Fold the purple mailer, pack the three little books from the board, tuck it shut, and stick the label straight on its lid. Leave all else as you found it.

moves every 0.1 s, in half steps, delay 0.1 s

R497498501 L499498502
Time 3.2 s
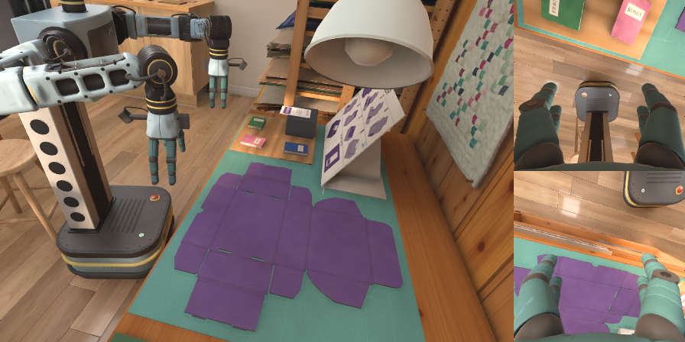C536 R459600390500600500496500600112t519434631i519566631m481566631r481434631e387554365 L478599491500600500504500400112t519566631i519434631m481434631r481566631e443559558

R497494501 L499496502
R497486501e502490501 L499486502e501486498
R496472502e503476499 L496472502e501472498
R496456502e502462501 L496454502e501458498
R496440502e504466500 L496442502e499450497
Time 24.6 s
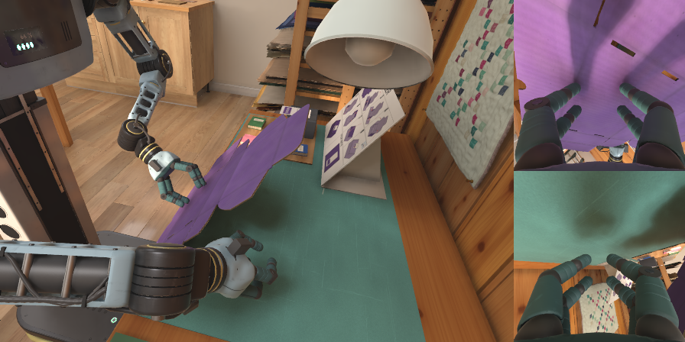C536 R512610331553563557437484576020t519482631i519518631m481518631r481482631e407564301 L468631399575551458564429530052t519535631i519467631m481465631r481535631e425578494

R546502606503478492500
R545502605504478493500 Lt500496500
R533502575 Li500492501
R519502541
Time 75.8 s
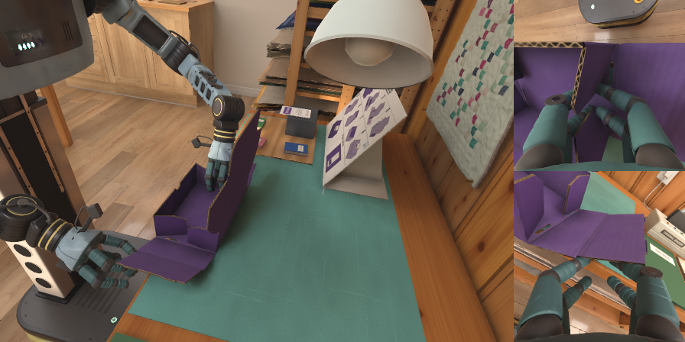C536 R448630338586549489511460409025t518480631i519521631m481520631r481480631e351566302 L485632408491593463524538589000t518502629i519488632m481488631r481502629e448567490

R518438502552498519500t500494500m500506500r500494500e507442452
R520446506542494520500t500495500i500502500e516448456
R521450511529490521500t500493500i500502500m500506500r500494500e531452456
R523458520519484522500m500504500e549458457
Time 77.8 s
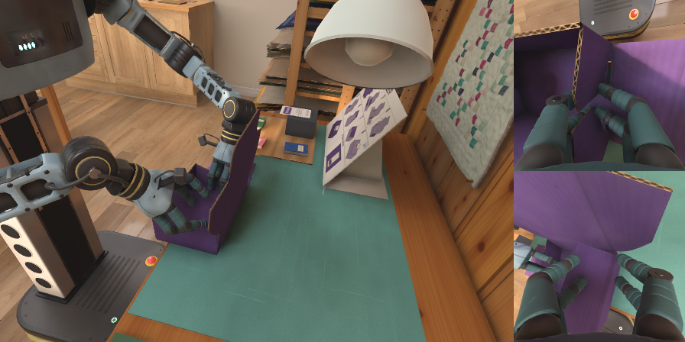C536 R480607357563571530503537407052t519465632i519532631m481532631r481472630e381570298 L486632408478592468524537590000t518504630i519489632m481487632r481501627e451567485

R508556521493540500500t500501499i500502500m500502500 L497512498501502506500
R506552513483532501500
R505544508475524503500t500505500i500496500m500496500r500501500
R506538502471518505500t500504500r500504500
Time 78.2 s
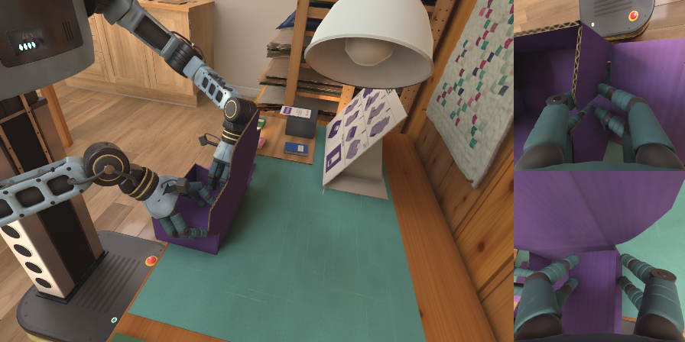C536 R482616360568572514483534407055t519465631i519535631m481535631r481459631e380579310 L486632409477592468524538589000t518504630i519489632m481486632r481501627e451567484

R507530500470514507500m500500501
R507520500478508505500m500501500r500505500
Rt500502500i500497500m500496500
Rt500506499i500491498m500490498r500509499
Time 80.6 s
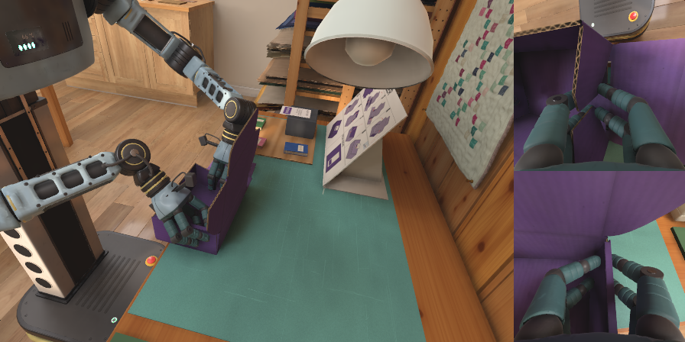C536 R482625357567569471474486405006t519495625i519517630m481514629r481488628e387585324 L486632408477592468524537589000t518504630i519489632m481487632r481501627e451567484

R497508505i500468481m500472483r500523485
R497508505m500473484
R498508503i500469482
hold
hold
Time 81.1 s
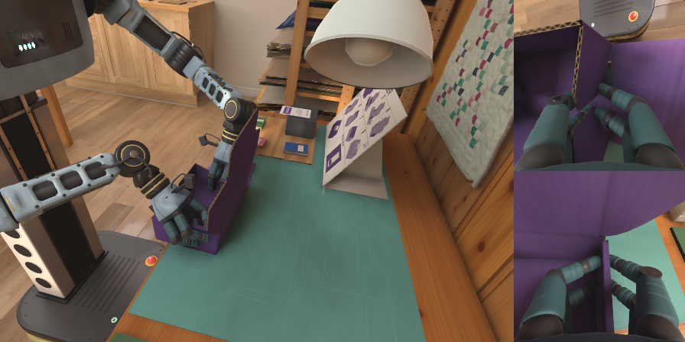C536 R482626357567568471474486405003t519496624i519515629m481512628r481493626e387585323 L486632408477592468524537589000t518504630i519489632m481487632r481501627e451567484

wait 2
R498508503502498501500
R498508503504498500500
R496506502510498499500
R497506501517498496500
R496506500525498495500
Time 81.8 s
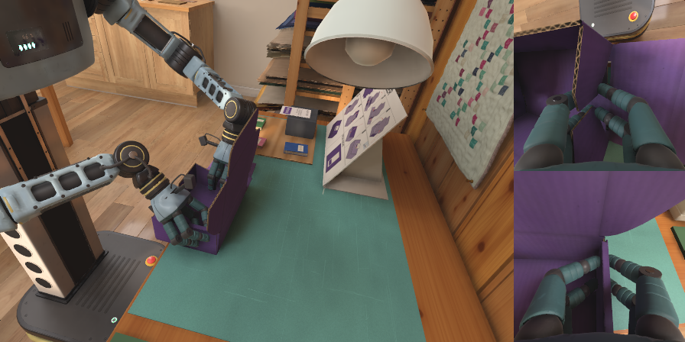C536 R482626357568569473474488404003t519495624i519515629m481512628r481493626e387585323 L486632408477592468524538589000t518504630i519489632m481487632r481501627e451567484

R495506497533498493500i500472484m500474485
R496504495539498491500t500510495e457494482
R496504495544500490500i500475485e448496488
R496504495536500492500t500513493i500477486
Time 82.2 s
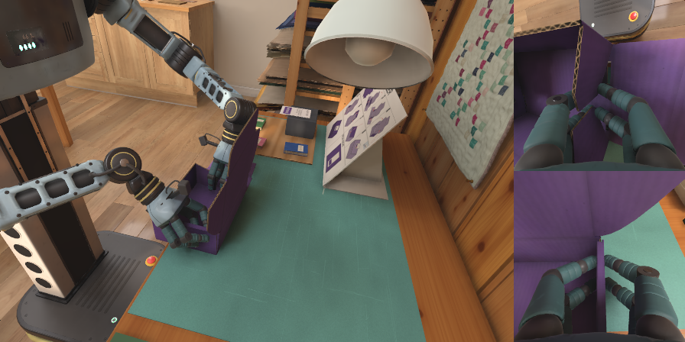C536 R482625356571569485475505403003t519492626i519511628m481512628r481493627e382584319 L486632408477592468524538589000t518504630i519489632m481487632r481501627e451567484

Rt500515492i500479488m500474485
Rt500517491i500481489r500522485
Ri500483490m500474485
hold
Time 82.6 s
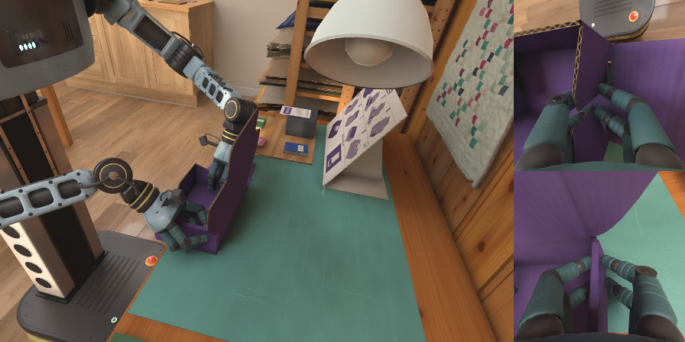C536 R481625356573568495476519405004t518489627i519508627m481513628r481493627e377584318 L486632408477592468524538589000t518504630i519489632m481487632r481501626e451567484

Rt501516492i500484491m500476487r500520487
Rt500508497i500493497m500489496r500510495
Rt500499500i500501500m500501500r500499500
Rt500497500i500502500m500502500r500497500
Rt500496500i500504500m500504500r500496500
Rt500492502i500511502m500507502r500489502
Rt500489504i500513503m500510503r500487503
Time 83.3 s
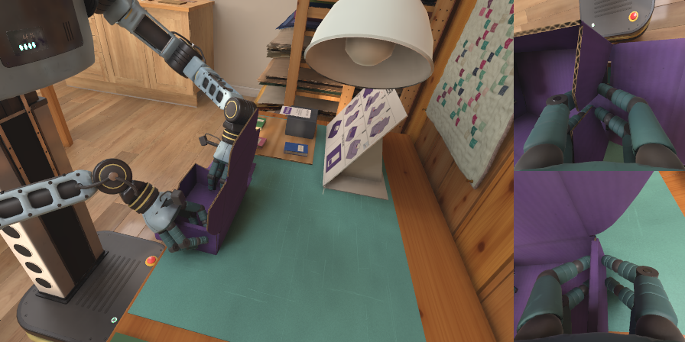C536 R481626356573568495475520405010t518485627i519511628m481516628r481490627e377584318 L486632408477592468524538589000t518504630i519489632m481487632r481501626e451567484

Rt500493503m500507503r500488503
Rt500496502i500507502
R498496499501502498500r500496501e490506512
R497490501500506496500m500501500e483510523
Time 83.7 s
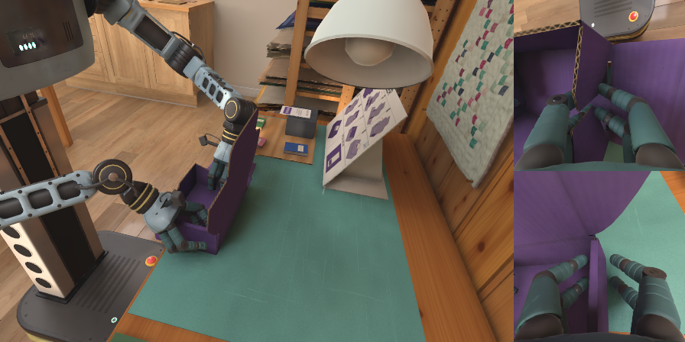C536 R481626356573568495475520405031t518476631i519523630m481524631r481478630e377584318 L486632408477592468524538589000t518504630i519489632m481487632r481501626e451567484

R493482503498510492500e471514541
R489472502494516487500i500501500r500499500e462516556
R486462503493522481500e453518574
R485456502492526479500t501502500i500498500m500498500r500501500e450516586
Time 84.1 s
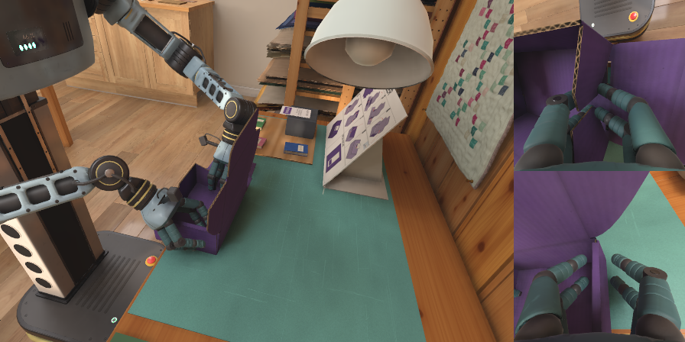C536 R480623356576565491471521406033t518475631i519524631m481525631r481476631e373586323 L486632408477592468524538589000t518504630i519489632m481487632r481501626e451567484

R487464501495522482500t501503499i500494499m500494499r500505499e458510577
Rt500501500i500499500m500499500r500501500e471506557
R496494500498506496500t500505499i500493498m500493498r500507498
R497502498t500500501i500500501m500500501r500500501e488502526
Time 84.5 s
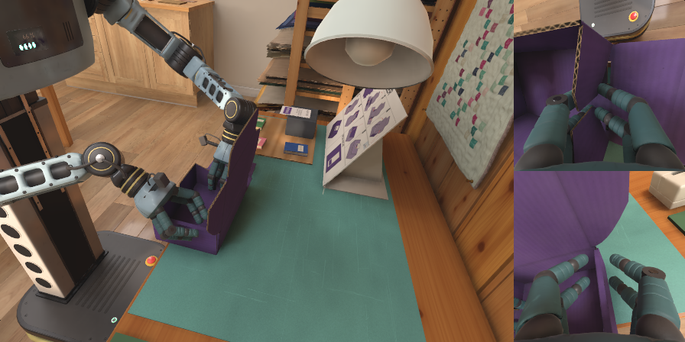C536 R478617356580557480462521410028t519478630i519521631m481521631r481478630e365588336 L486632408477592468524538589000t518504630i519489632m481487632r481501626e451567484

R498504499t500504501i500497501m500496501r500503501e491500518
R498504499t500501500i500498500m500498500r500502500
R498504499t500511497i500485495m500485495r500515495
Rt500505500i500495500m500495500r500505500
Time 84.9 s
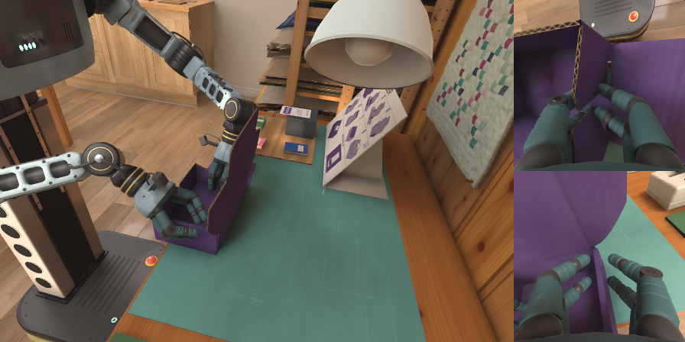C536 R478617356580556479461521410023t519480631i519519631m481519631r481480631e364588339 L486632408477592468524538589000t518504630i519489632m481487632r481501626e451567484

R499506497i500497501m500497501
R498504499t500499500i500502501m500500501r500498501
R498506499t500506497i500490496m500488495r500510496
Rt500514493i500478488m500477488r500522489
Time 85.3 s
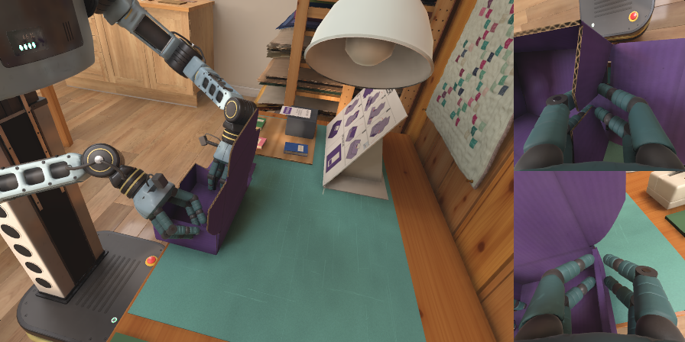C536 R478618356580556479461521410012t519486631i519513630m481514631r481486630e363588339 L486632408477592468524538589000t518504630i519489632m481487632r481501626e451567484

R498504499t500516492i500475486m500474485r500524486
R498504499t500515491i500477484m500470480r500528482
R498508499t500508496i500487492m500478487r500519489
R497514501t500501500i500496498m500487494r500511495e494500513
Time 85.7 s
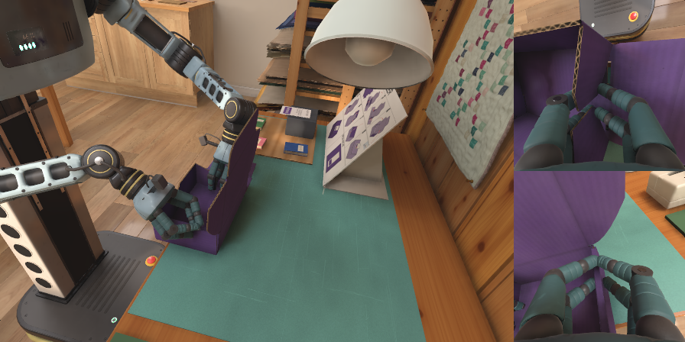C536 R478618356580556478461521410000t519493627i519503626m481511629r481491628e363588339 L486632408477592468524538589000t518504630i519489632m481487632r481501626e451567484

R497518501t500494502i500506502m500496498r500501499e492500521
R497524501t500492503i500511504m500501500r500497501e488500526
R500524500e492500521
R500522500t500502499i500498499m500491497r500508497
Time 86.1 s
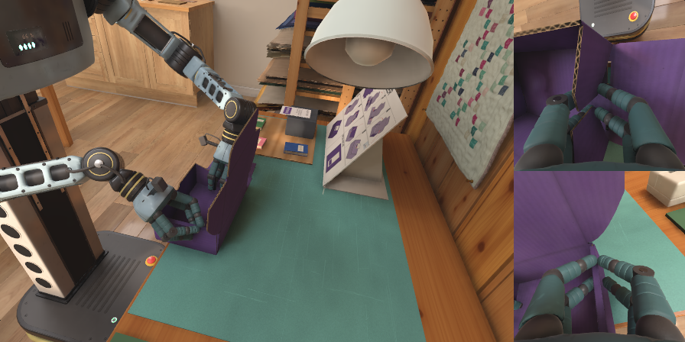C536 R477620356580556479461521410003t519488629i519507627m481512629r481488629e362588342 L486632408477592468524538589000t518504630i519489632m481487632r481501627e451567484

R500522500t500514494i500479489m500477488r500523488
R501526498t499521489i500468479m500467479r500532479e498500515
R501526498i500475482e498500515
R499526497i500482487r500528481
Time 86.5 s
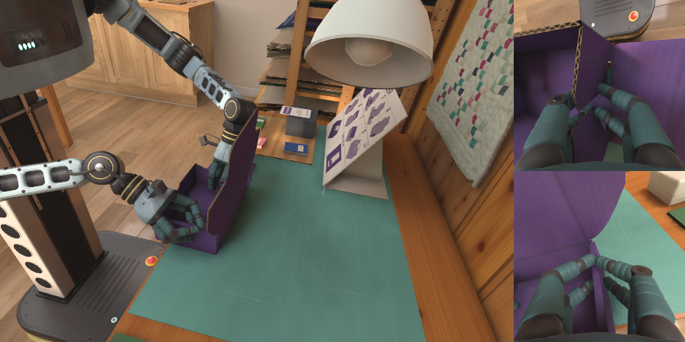C536 R478621356581555479462521410000t520488628i519500624m481512629r481492628e361587344 L486632408477592468524538589000t518504630i519489632m481487632r481501627e451567484

Rt499520490
Rm500468479
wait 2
R499526494500502504500
R498524492498502506500t499519490i500483488m500469480r500527482
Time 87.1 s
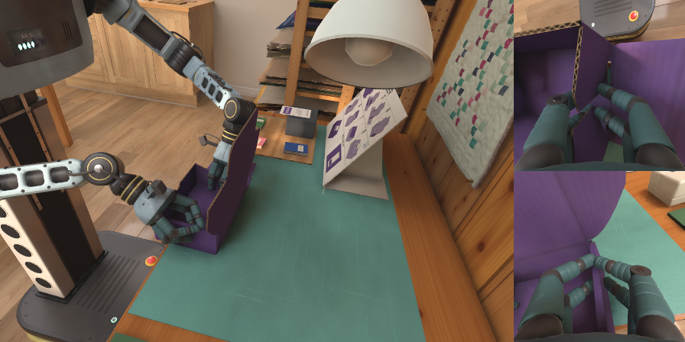C536 R478621356581554479463521410000t520488628i519500624m481511629r481492628e361587345 L486632408477592468524538589000t518504630i519489632m481487632r481501627e451567484

R498524489497502508500t499517492i500485491m500472483r500525485
R496524488t499513495i500489494m500479489r500519490
R495522485498502506500t500504498i500496498m500493497r500507497
R495522485t500499500i500501500m500501500r500500499
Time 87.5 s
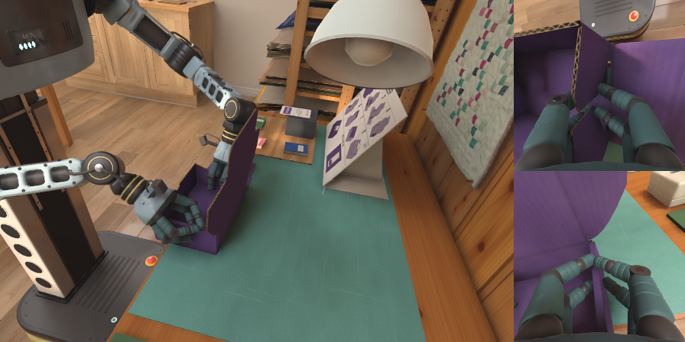C536 R477621356581555478463519409000t520488628i519499624m481511629r481491629e361587345 L486632409477592467524538589000t518504630i519489632m481486632r481500627e451567484

R495520485t500498500i500503500m500503500r500499499
R497514486t499500500i500502500m500503500r500502499
R498506489t499500500i500504501m500504501r500501499
R498494492502502504500t499498501i500511503m500506501r500498500
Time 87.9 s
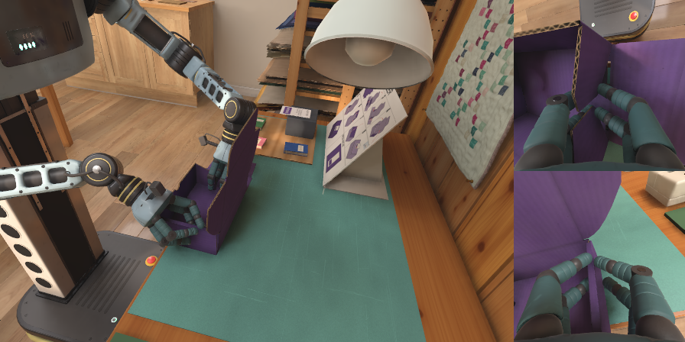C536 R477622355580555478462519409002t521483629i519501624m481513629r481484630e360587344 L486632408477592468524538589000t518504630i519489632m481486632r481500627e451567484

R502484494502500504500t498495501i500515504m500508501r500496500
R504476498501498506500t498492502i500517505m500508502r500493501
R511472502494492510500t497491502i500514504m500507501r500493501
R516478508485486519500t499496501i500510503m500505501r500494501
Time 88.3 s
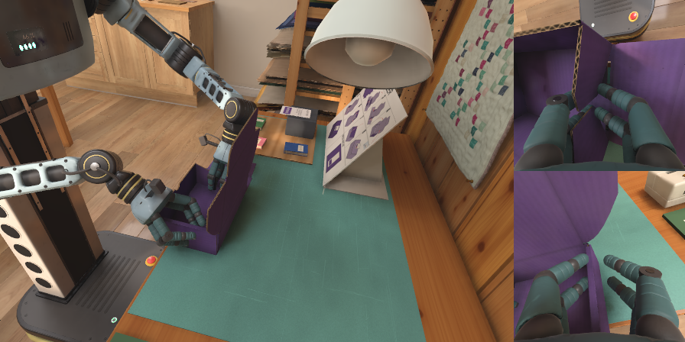C536 R477619354579557479462519409023t519477630i519516628m481520630r481479630e360587344 L486632408477592468524538589000t518504630i519489632m481486632r481500627e451567484

R522484510479480525500t499500501i500507502r500497501
R522490510477480528500t500502500r500499500e560510484
R516496508483486520500
R508498503491492511500m500501500
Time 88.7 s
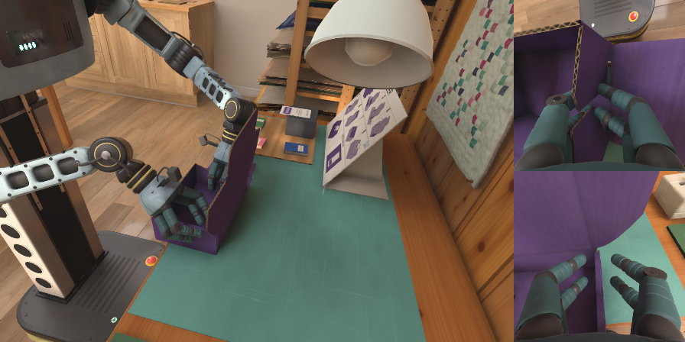C536 R480616356573565479470503405033t518475631i519524631m481524631r481474631e368589342 L486632408477592468524538589000t518504630i519489632m481486632r481500627e451567484

hold
hold
hold
hold
hold
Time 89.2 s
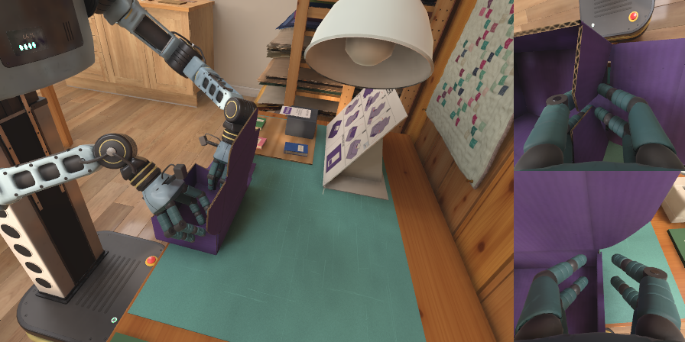C536 R481616356571567479472500404033t518475631i519524631m481525631r481475631e371589341 L486632408477592468524538589000t518504630i519489632m481486632r481500627e451567484

R504472498505502515500 L497510493514500493500t500497499i500508497m500508497r500498500
R506448499508502529500 L498508492528500482500t500501500i500501500m500501500r500501500
R509446508510500533500 L499506490537498476500t500502500i500498500m500498500r500502500
R509466523509498527500 L501506491538498474500t500501500i500499500m500499500r500501500
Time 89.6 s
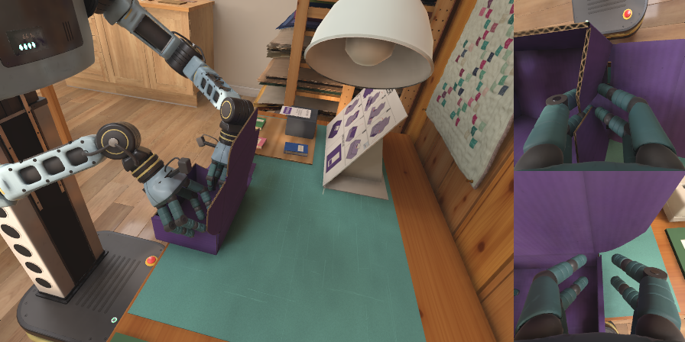C536 R481611356565574481471500404033t518475631i519524631m481525631r481475631e375590342 L486632408483596476526528592000t518504630i519488633m481486632r481502627e452567483

R513486551505498518500e554498534 L504504493534498477500t500503500i500498499m500497500r500502499
R514498575504500512500e547496542 L506502494529498481500t500501500i500499499m500498500r500500499
R512504581 L507500497521500485500t500513501i500491499m500490501r500512502
R510512570501500506500 L506498499516500489500t500510501i500493499m500492500r500514503
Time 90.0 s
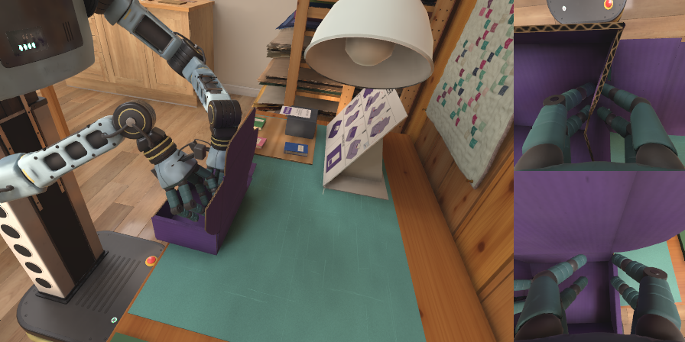C536 R483609365556581484472500404033t518475631i519524631m481525631r481475631e384590348 L487632407496600494528507596004t518507630i519487632m481484631r481504627e455566478

R504532543 L504494505510500492500t500513501i500487499m500486500r500519503
R500558519 L504490509t500508501i500491499r500511502
R498582503 L504482517t500509501i500493500m500491500r500510502
R497594501501500498500e485502486 L503476521t500505500i500498500m500501500r500505501
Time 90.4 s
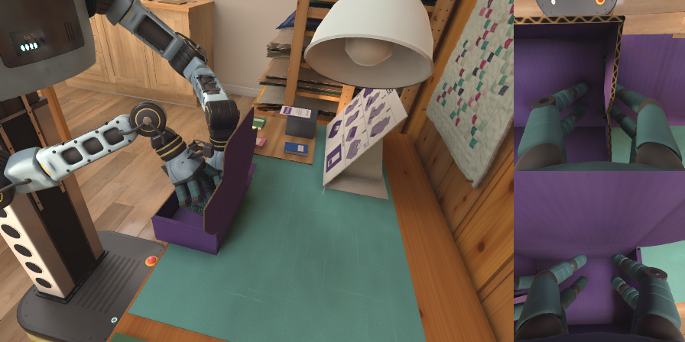C536 R485615372554582484472500404033t518475631i519524631m481525631r481475631e387589353 L488631408500600499528501596029t518521631i519475631m481472631r481521630e456566477

R498584499 L504464519m500504500
R498566499 L503450514t500499500i500503500m500505500r500499500
R498544499 L500426507t500499500i500501500m500501500r500499500
R497530498 L500414504502500501500t500496499i500505499m500505499r500493499
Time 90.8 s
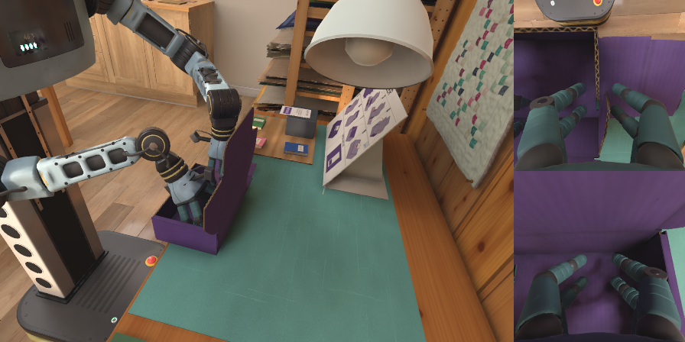C536 R485629372555582484472500404033t518475631i519524631m481525631r481475631e384589351 L489624411500600499528500596033t518524631i519475631m481474631r481524631e456564480

R496518500 L498432503t500499500i500499500m500501500r500499500
Rm500500501 L500464500t500497499i500505499m500506499r500495499
Rr500500501 Lt500501500i500500501m500501500r500502500
hold
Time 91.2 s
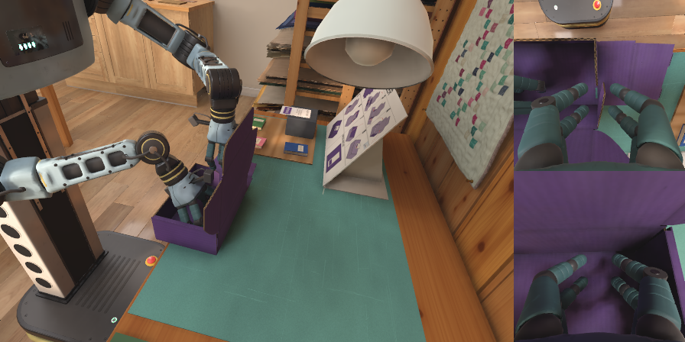C536 R485630372556581484472500404033t518475631i519524631m481525630r481475630e384589351 L488614412500600500528500596028t518522630i519478630m481477631r481521631e458560482

L500500500t500502501
L498500506498496499500t500500501r500501500e500494512
R497518498m500500502 L497504531485478498500t500497499i500506498m500505499r500495499
L492508561470458495500t500495500i500505500m500504501r500496501
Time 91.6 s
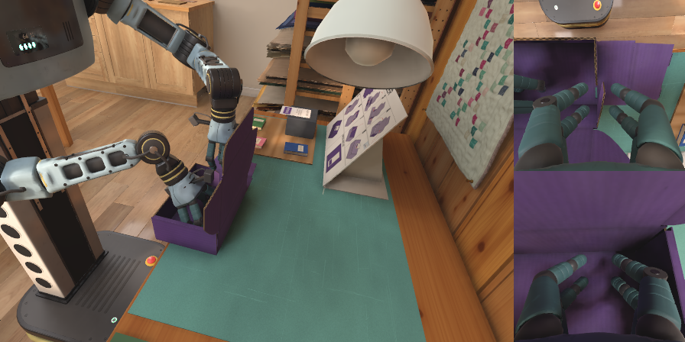C536 R485630372556582484472500404033t518475631i519524631m481525630r481475631e384589351 L489614412500600499527501596030t518523631i519477631m481478631r481523631e458560482

L486512581459442493500t500495500i500505500
Rr500500501 L483512586456436491500i500503501m500503501r500497501
L480514580459436490500t500499500i500502500m500503500r500497500
L476514570463436488500t500495498i500508497m500509497r500491497
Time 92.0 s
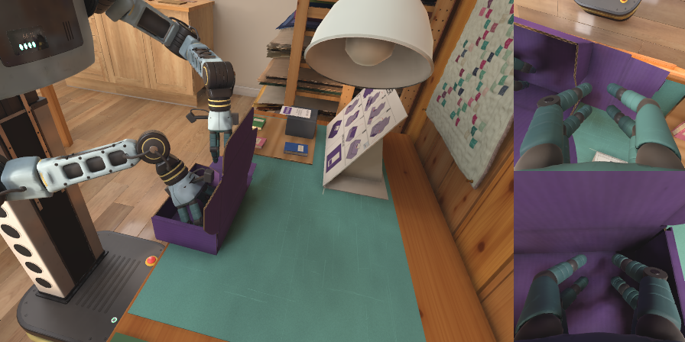C536 R485630372555582484472500404033t518475631i519524631m481525631r481475631e384589351 L487616425509597478495523597019t518518631i519482631m481482631r481518631e447558501

L472516558468436487500t500498499i500503499m500504499r500497499
Rr500499501 L468518551473436487500t500495499i500507498m500507498r500493498
L457522541476434485500t500503501i500497501m500498501r500502501
L447522538480430483500t500499500i500502500m500502500r500497500
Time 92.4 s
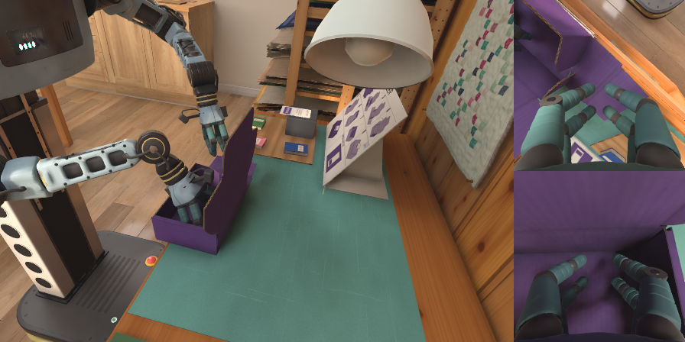C536 R485630372555582484472500404033t518475631i519524631m481525631r481475631e384589351 L482619435527590467462542583010t518514630i519488629m481488630r481512630e433550517

L437524531480428480500t500502501i500496501m500496501r500504501
L435524527480424480500i500497501r500503501
L437524521478424479500i500497501
Rr500499501 L443526518476426478500
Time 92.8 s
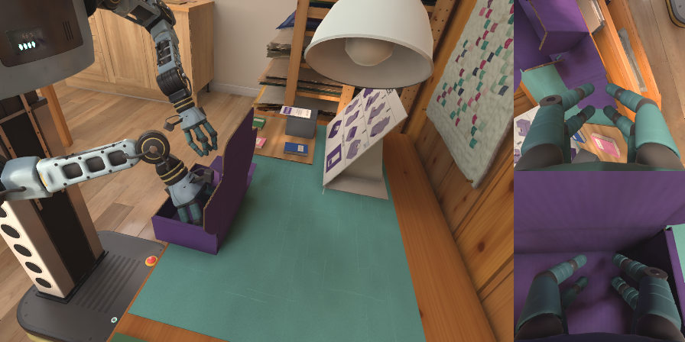C536 R485630372556582484472500404033t518475631i519524631m481525631r481475631e384589351 L472623442550583473438556555015t518516631i519485630m481486630r481515631e424547522

L455530514472432480500e435552487
L469536511467436481500e438552482
L486548507457442482500
L495560504448446481500
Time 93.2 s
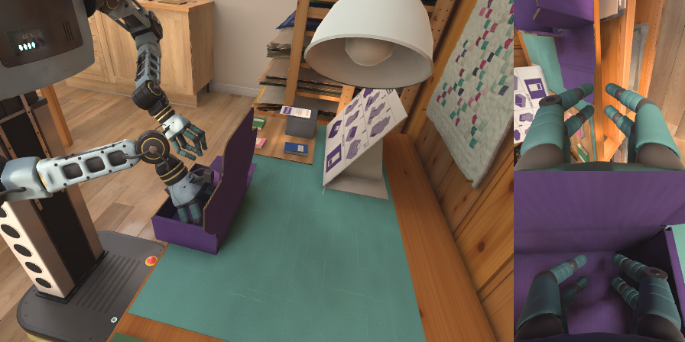C536 R485630372556582484472500404033t518475631i519524631m481525631r481475631e384589351 L465628445567572483430569517016t518516631i519484631m481485631r481515631e413554521

L501572503440452478500
L501576503436456478500
Rr500498501 L502576504437462479500
L504568500444468483500
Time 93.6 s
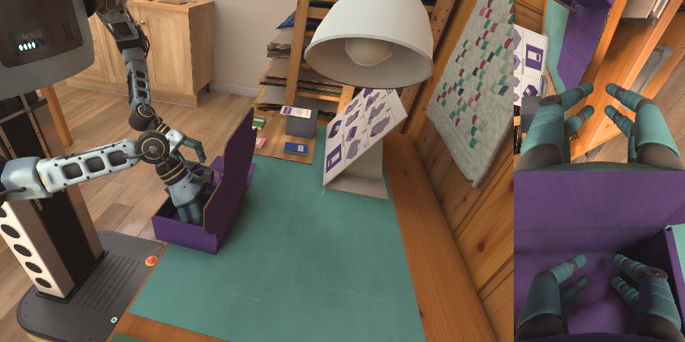C536 R485630372556582484472500404033t518475631i519524631m481525631r481475631e384589351 L465639445580557482441575471016t518516631i519484631m481485631r481515631e401564515

L514550497460478489500
L527530491474486496500
L549514486487492499500
L562508480493496500500
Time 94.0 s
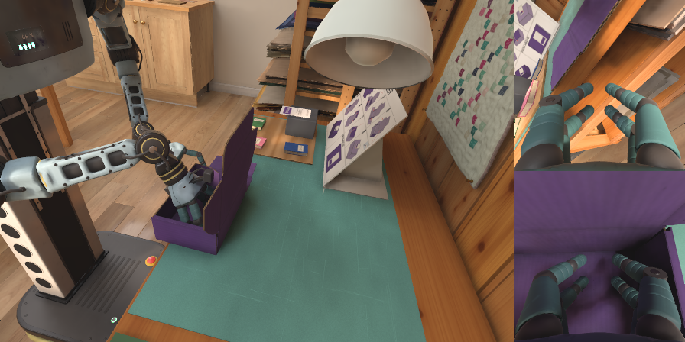C536 R485630372556581484472500404033t518475631i519524631m481525631r481475631e384589351 L468647445586547481451569447016t518516631i519484631m481485631r481515631e395571507

L553502484
L531500489499500502500
hold
hold
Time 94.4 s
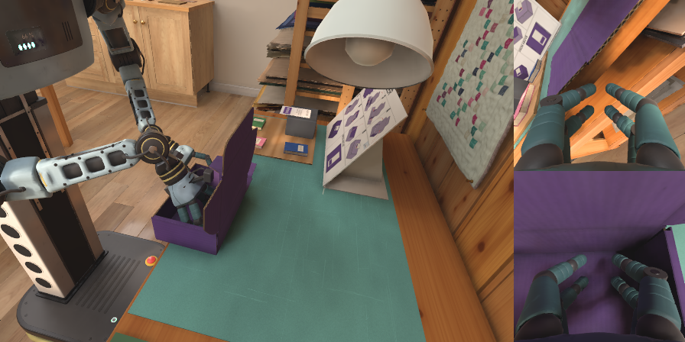C536 R485630372556581484472500404033t518475631i519524631m481525631r481475631e384589351 L475648443586546481451568445011t518516631i519488629m481485631r481515631e398574504

Li500494503
L509496496497500501500t500501500i500492504m500499500r500501500e510496504
L509466496483500504500i500491504e513480525
L514430497467498507500t500502500i500488504m500497500r500502500
Rr500497500 L515408498456498512500i500485505r500502500
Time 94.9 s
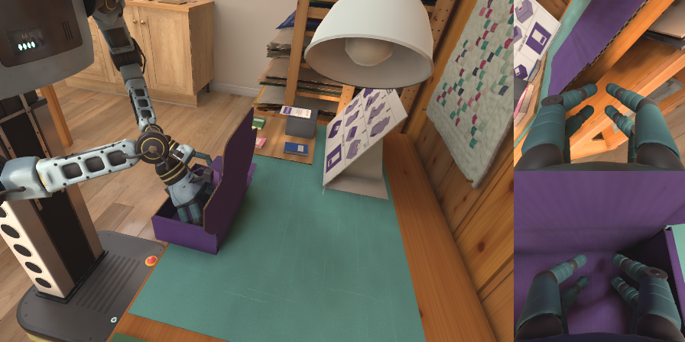C536 R485630372556581484472500404033t518475631i519524631m481525631r481475631e384589351 L475647443586546479451566443010t518517631i519491628m481484631r481516631e399573506

L517404496453498518500t500504500i500479505m500496500r500504500
Rr500498500 L517412496453500525500t500503500i500479504e519434555
L513420494453502532500t500505500i500483501m500495500r500505500e518432550
Rm500501501 L514430493458502540500r500504500e528432546
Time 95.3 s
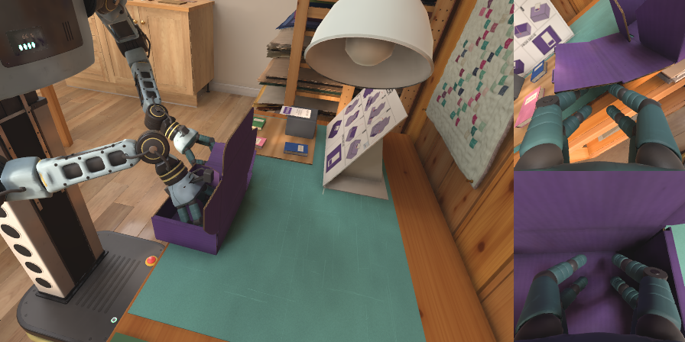C536 R485630372555582483472500404033t518475631i519524631m481524631r481474631e384589351 L477631443582548468446544428028t518520631i519475633m481481631r481519631e402563516

L516434486463504543500t500505500i500497499m500494500r500506500e545430541
L515442481474506540500t500504500i500505498e561432534
Rm500501501 L513450475487510535500t501507500i500505498m500494500r500506500e569436525
L512458470498514529500t501506500
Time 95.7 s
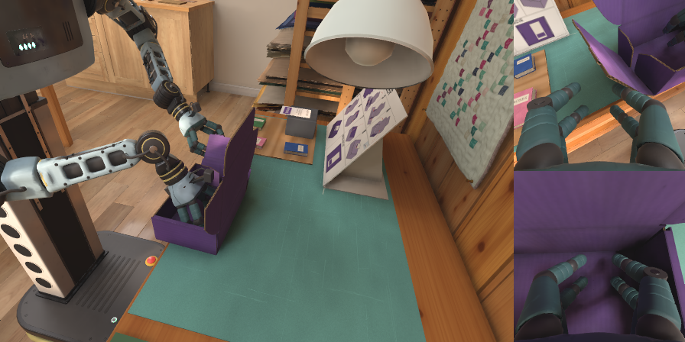C536 R485630372555582483472500404033t518475631i519524631m481525631r481475631e385589351 L479620441568557455438512423042t518526631i519467632m481475631r481525631e408551523

L513464465504518527500t501508500i500499500m500495501r500505500
Rm500501501 L513466461508518524500t500506500i500498500m500496500r500504500
Rr500499501 L518464457510518521500t500508500i500495500m500495500r500505500
L534462451511516519500i500496500m500496500r500504500
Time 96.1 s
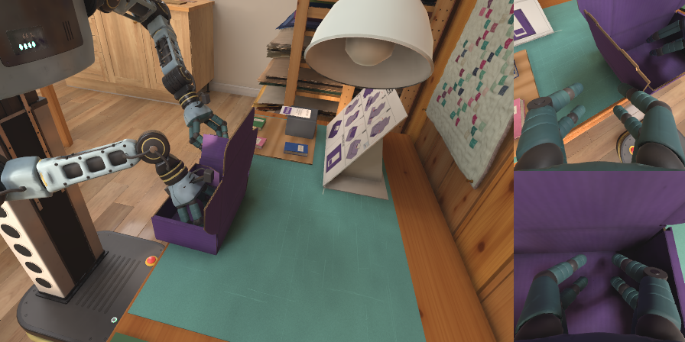C536 R485630372555582483472500404033t518475631i519524631m481525631r481475631e384589351 L481613436554567450430502429047t519533631i519470631m481470631r481530631e421543525

L553462443513512518500
L555466440507506519500
Rr500498502 L547472438497502519500t500498500i500501500
L535480442486494522500t500497499i500506499m500506499r500495499
